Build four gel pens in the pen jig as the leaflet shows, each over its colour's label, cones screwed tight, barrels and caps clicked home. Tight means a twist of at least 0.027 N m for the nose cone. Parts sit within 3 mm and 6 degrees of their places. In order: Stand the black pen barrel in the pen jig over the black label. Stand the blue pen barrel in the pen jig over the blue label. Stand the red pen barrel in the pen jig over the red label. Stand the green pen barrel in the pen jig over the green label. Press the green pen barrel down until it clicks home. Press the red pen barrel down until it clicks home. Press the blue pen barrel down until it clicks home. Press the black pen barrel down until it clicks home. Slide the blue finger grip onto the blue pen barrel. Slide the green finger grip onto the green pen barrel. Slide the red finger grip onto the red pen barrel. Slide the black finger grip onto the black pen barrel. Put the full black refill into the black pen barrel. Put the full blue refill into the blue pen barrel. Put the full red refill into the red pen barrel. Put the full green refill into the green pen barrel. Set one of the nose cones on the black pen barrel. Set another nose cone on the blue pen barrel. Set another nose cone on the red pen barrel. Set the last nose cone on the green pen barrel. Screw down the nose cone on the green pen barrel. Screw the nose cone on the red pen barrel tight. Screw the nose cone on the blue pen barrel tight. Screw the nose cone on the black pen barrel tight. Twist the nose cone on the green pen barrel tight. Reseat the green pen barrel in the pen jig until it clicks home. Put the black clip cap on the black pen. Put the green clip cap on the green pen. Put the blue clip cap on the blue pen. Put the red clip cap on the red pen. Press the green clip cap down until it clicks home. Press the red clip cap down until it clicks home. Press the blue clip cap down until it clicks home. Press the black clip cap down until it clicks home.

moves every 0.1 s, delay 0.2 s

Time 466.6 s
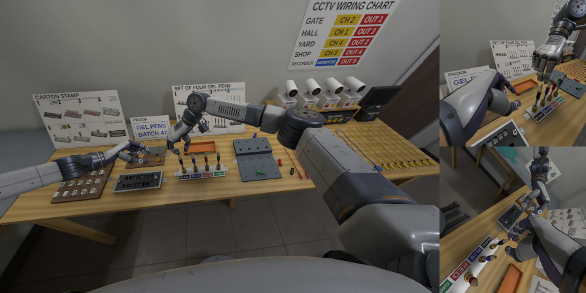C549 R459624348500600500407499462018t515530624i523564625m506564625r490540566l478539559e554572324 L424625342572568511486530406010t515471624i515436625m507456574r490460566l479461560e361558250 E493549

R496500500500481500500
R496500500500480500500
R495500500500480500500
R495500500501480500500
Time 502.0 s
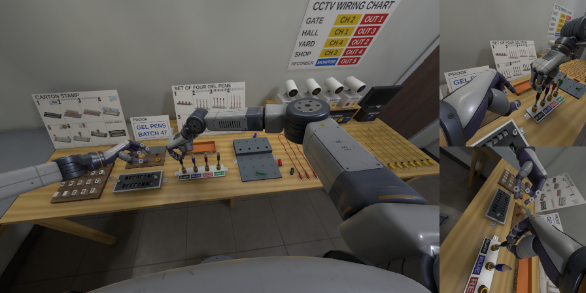C549 R456635347500600500402501520003t515539624i524556626m506556625r490540557l478540552e557565325 L424625342572568511486530406010t515471624i515436625m507456574r490460566l479461560e361558250 E493549

R499500500500540500500e500535495
R500499501501547500500e489536494
R499499501501554500500r500502499
R499499501501557500500
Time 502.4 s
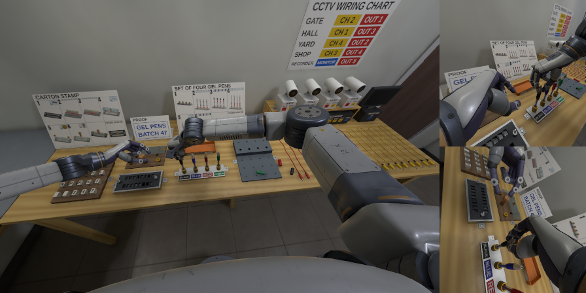C549 R456635347500600499427501568002t515539624i524556626m506556625r490541557l478541551e556575324 L424625342572568511486530406010t515471624i515436625m507456574r490460566l479461560e361558249 E493549

R499499501501557500500
R499499501500558500500e450510490
R499500501500557499500
R499500500500557499500e445500485
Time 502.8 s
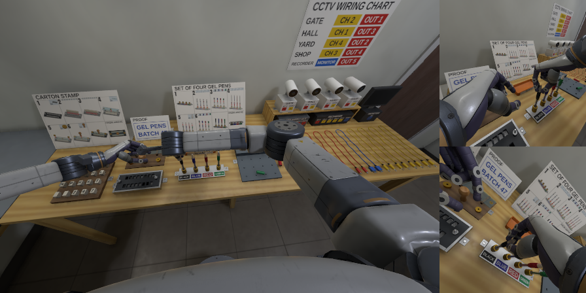C549 R456635347499600500488500599002t514538624i524555626m506555625r490543556l478541551e545581322 L424625342572568511486530406010t515471624i515436625m507456574r490460566l479461560e361558250 E493549

R500499500500543499500e458493489
R500499500500522499500
R501499501
hold
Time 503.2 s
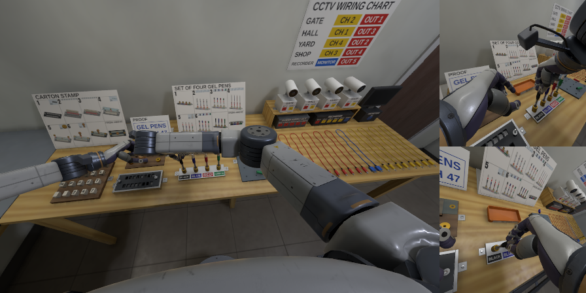C549 R455635347499600500553500585003t514538624i524555626m506556625r490543556l478541551e526582317 L424625342572568511486530406010t515471624i515436625m507456574r490460566l479461560e361558250 E493549

hold
hold
Rt501508498i499496498m500498499
Rt500502500i500499500m500499500
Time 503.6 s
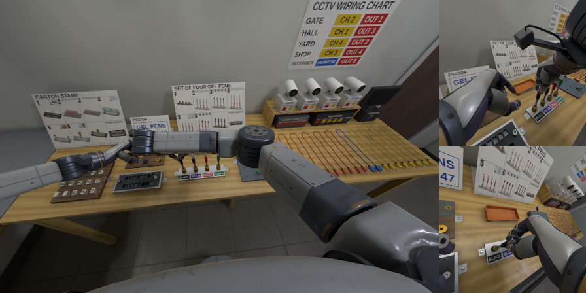C549 R455635347500600500554500584002t514538624i524555626m506555625r490543556l478541551e524581316 L424625342572568511486530406010t515471624i515436625m507456574r490460566l479461560e361558250 E493549

Rt500499500i500502500m500501500
Rt500497500i500504500m500504500
Rt500496499i500507500m500506500
Rt501495499i500507500m500505500r500499502l501498503
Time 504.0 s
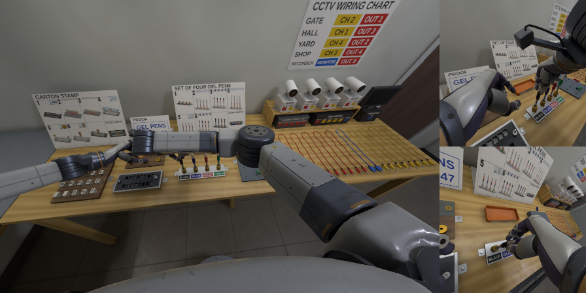C549 R455634347500600500554500584006t514535625i524556626m506556625r490543556l478541551e524581316 L424625342572568511486530406010t515471624i515436625m507456574r490460566l479461560e361558250 E493549

Rt501496500i499504500r500498506l501498505
Rt501499501m501502501r500499504l500499504
R500500499500495500500r500497504l500500505
R500500500500476500500r500498504
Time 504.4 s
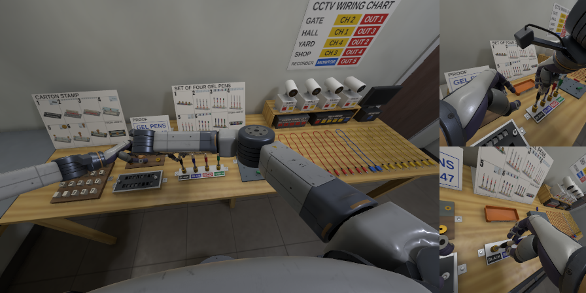C549 R455634347500600500554500584017t515530624i524563625m506562625r490541560l479539554e524581316 L424625342572568511486530406010t515471624i515436625m507456574r490460566l479461560e361558249 E493549

R501500500500456500500l501500503e540490516
R502500501500445500500
R502500500500443500500r500501501l500500501
R501500499500443500500r500501501e550490509
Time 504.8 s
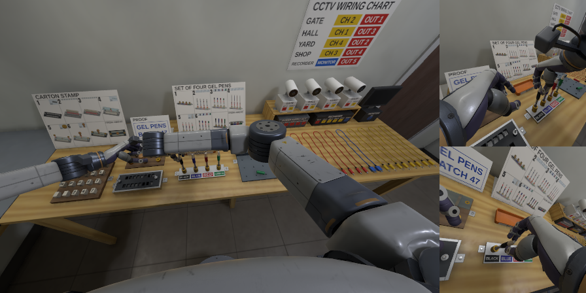C549 R455634347500600500506500600017t515531625i523563625m507563626r490539564l479539559e537578321 L424625342572568511486530406010t515471624i515436625m507456574r490460566l479461560e361558249 E493549

R500500499500443500500r500501501
R500500500499446501500e537488504
R501501500499450501500e525482504
R501500502499455501500
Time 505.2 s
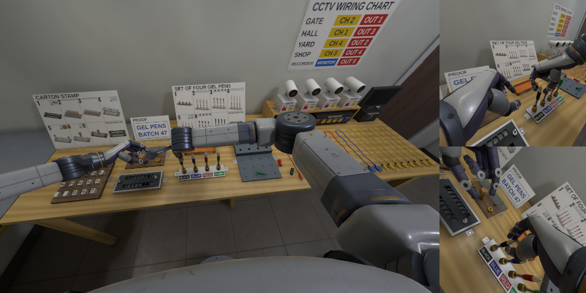C549 R456635347501600500434501575017t515531625i523563625m507563626r490540565l479539559e554574324 L424625342572568511486530406010t515471624i515436625m507456574r490460566l479461560e361558250 E493549

R500499502500460501500
R500499501500463501500
R500499501500463501500
R499500501499462500500
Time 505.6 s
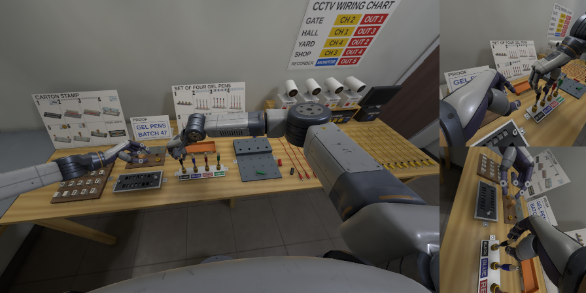C549 R456634347501600501404501527017t515531625i523563625m507563626r490540566l479539559e558570325 L424625342572568511486530406010t515471624i515436625m507456574r490460566l479461560e361558250 E493549

R499501501499462500500e482513497
R499500500500459500500
R499500501500453501500
R499500500500451500500
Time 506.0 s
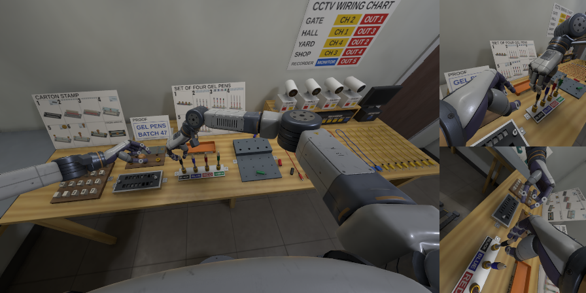C549 R456635348501600500402501480017t515531625i523563625m507563626r490540566l479539559e554574324 L424625342572568511486530406010t515471624i515436625m507456574r490460566l479461560e361558249 E493549

R499500500500454500500
R499500500500458500500
R500500500500469500500
R500500499501484499500
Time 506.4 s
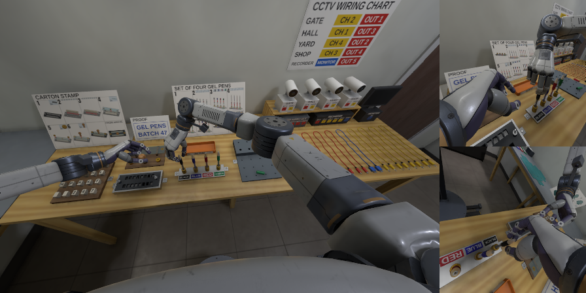C549 R456635348499600500434499425017t515531625i523563625m507563626r490540566l479539559e535577321 L424625342572568511486530406010t515471624i515436625m507456574r490460566l479461560e361558249 E493549

R501500501
hold
hold
Rt500506500i500495500m500494500
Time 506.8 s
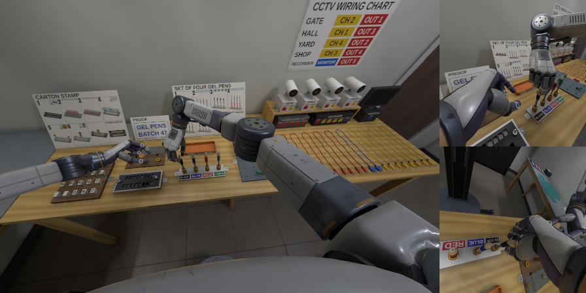C549 R456635348500600500451500413017t515531625i523563625m507563626r490540566l479539559e522575317 L424625342572568511486530406010t515471624i515436625m507456574r490460566l479461560e361558250 E493549

hold
Rt500506500i500494500m500494500
Rt500506500i500494500m500499500
Ri500499500m500500499
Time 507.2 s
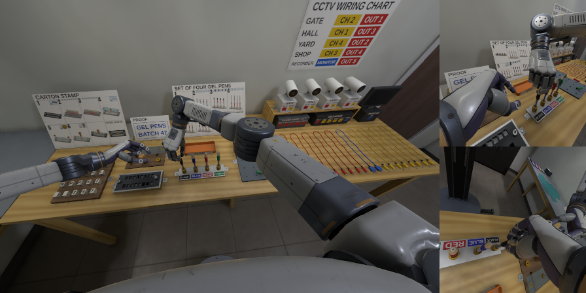C549 R456635348500600500451500413007t515536625i524559626m507558626r490540566l479539559e522575317 L424625342572568511486530406010t515471624i515436625m507456574r490460566l479461560e361558250 E493549

Rt500505498i499498499m499496498
Rt501508496i499495498m499493497r500500497l500500498
R500500500i499494498l501500497
R500500500500504500500t501508497i499493498m500494498r500500497
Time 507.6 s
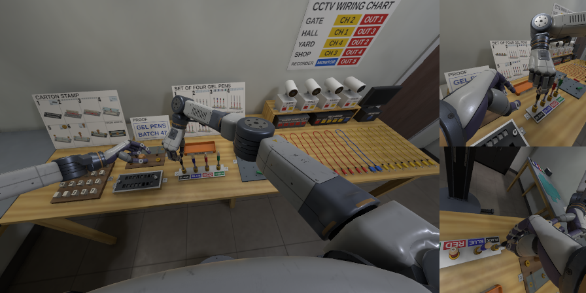C549 R456635348500600500451500413004t515538624i524558626m506557626r490540565l478539559e522575317 L424625342572568511486530406010t515471624i515436625m507456574r490460566l479461560e361558250 E493549

R500500500500518500500i499494498r500500497l501501498e531501512
R501500500500532500500l500500498
R502500500500541501500t501510497r499500497l500500498
R502500500500548501500t501511497i498494498m500495498l500500498
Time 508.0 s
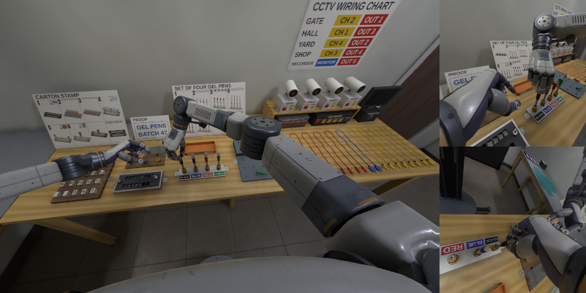C549 R456635348501600501438501421003t515538624i524557626m506555625r491540561l479540556e527575319 L424625342572568511487530406010t515471624i515436625m507456574r490460566l479461560e361558250 E493549

R501499500500550501500t502512496m500494497r500501497l500501498e553488509
R500499500500545501500i498493497m500493497l500501498
R500500500500540501500r500501498l500501498e526472505
R500500500500537501500r500501499l500501498
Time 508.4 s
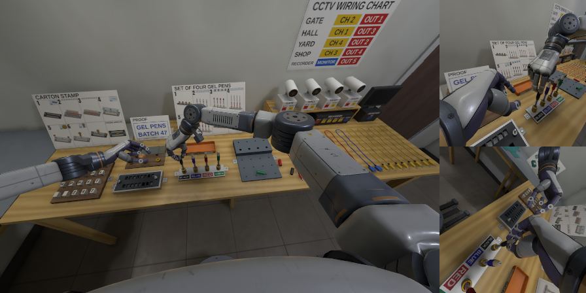C549 R456635348501600501403501475003t515539624i524557626m506556626r490541558l478541553e549575324 L424625342572568511486530406010t515471624i515436625m507456574r490460566l479461560e361558250 E493549

R501500499500535501500e507477503
R500500499499533500500r499501499e506494500
R500500499499533500500e503512499
R500500500500538500500e500526497
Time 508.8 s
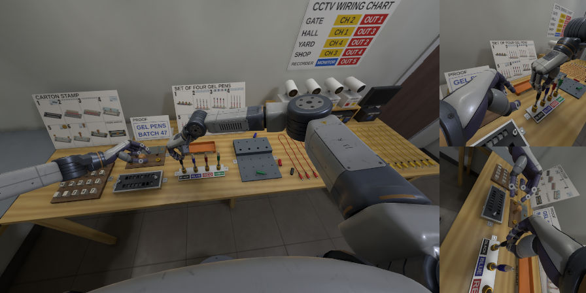C549 R456635347500600500403500525003t515538624i524557625m507555626r490542557l478542551e556564325 L424625342572568511486530406010t515471624i515436625m507456574r490460566l479461560e361558250 E493549

R500500500501545500500
R499499500501550500500
R499499500500554500500
R499499500500556500500
